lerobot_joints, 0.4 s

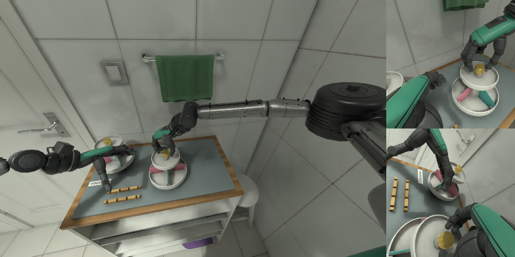R joints 100 32 -105 101 81 -42 20, 487 28 167, 2 0 -100, 58 82 1, 38, tips 15 20 124, 24 73 126, 6 73 125, -10 40 66, -22 39 60. L joints 102 79 -115 119 108 -29 17, 431 173 163, -18 -54 -82, -95 31 0, 96, tips 15 28 114, 21 -120 114, 4 -122 116, -13 -122 112, -28 -118 91. Torso joints 313. Base. Camera 114 -15 554, 79 -15 -60, -17 -98 1
{"right_j1.pos": 100.3, "right_j2.pos": 32.1, "right_j3.pos": -104.8, "right_j4.pos": 101.4, "right_j5.pos": 80.6, "right_j6.pos": -42.3, "right_j7.pos": 19.8, "right_grip.pos": 39, "right_thumb_x.pos": 14.7, "right_thumb_y.pos": 20.3, "right_thumb_z.pos": 124.2, "right_index_x.pos": 23.6, "right_index_y.pos": 73.1, "right_index_z.pos": 125.6, "right_middle_x.pos": 6.4, "right_middle_y.pos": 73.4, "right_middle_z.pos": 124.9, "right_ring_x.pos": -10.2, "right_ring_y.pos": 40.1, "right_ring_z.pos": 66.1, "right_little_x.pos": -21.7, "right_little_y.pos": 39.1, "right_little_z.pos": 59.5, "left_j1.pos": 101.8, "left_j2.pos": 79.2, "left_j3.pos": -114.8, "left_j4.pos": 118.7, "left_j5.pos": 107.6, "left_j6.pos": -28.7, "left_j7.pos": 17.4, "left_grip.pos": 100, "left_thumb_x.pos": 15.3, "left_thumb_y.pos": 27.6, "left_thumb_z.pos": 114.0, "left_index_x.pos": 21.0, "left_index_y.pos": -120.4, "left_index_z.pos": 114.4, "left_middle_x.pos": 4.0, "left_middle_y.pos": -121.7, "left_middle_z.pos": 115.8, "left_ring_x.pos": -12.8, "left_ring_y.pos": -121.9, "left_ring_z.pos": 111.9, "left_little_x.pos": -28.4, "left_little_y.pos": -118.0, "left_little_z.pos": 91.5, "t1.pos": 312.8, "forward.pos": 0.0, "left.pos": 0.0, "turn_left.pos": 0.0}

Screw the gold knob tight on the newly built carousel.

{"right_j1.pos": 87.3, "right_j2.pos": 27.4, "right_j3.pos": -88.5, "right_j4.pos": 83.2, "right_j5.pos": 109.6, "right_j6.pos": -59.4, "right_j7.pos": -45.8, "right_grip.pos": 40, "right_thumb_x.pos": 14.7, "right_thumb_y.pos": 19.7, "right_thumb_z.pos": 124.2, "right_index_x.pos": 23.6, "right_index_y.pos": 73.0, "right_index_z.pos": 125.6, "right_middle_x.pos": 6.3, "right_middle_y.pos": 73.4, "right_middle_z.pos": 124.8, "right_ring_x.pos": -10.2, "right_ring_y.pos": 40.3, "right_ring_z.pos": 65.6, "right_little_x.pos": -21.5, "right_little_y.pos": 39.1, "right_little_z.pos": 59.6, "left_j1.pos": 101.7, "left_j2.pos": 79.2, "left_j3.pos": -114.8, "left_j4.pos": 118.5, "left_j5.pos": 107.8, "left_j6.pos": -28.6, "left_j7.pos": 17.1, "left_grip.pos": 100, "left_thumb_x.pos": 15.2, "left_thumb_y.pos": 27.8, "left_thumb_z.pos": 113.8, "left_index_x.pos": 21.1, "left_index_y.pos": -120.4, "left_index_z.pos": 114.3, "left_middle_x.pos": 4.1, "left_middle_y.pos": -121.7, "left_middle_z.pos": 115.7, "left_ring_x.pos": -12.7, "left_ring_y.pos": -122.1, "left_ring_z.pos": 111.8, "left_little_x.pos": -28.2, "left_little_y.pos": -118.2, "left_little_z.pos": 91.4, "t1.pos": 313.2, "forward.pos": -0.1, "left.pos": 0.1, "turn_left.pos": 0.0}
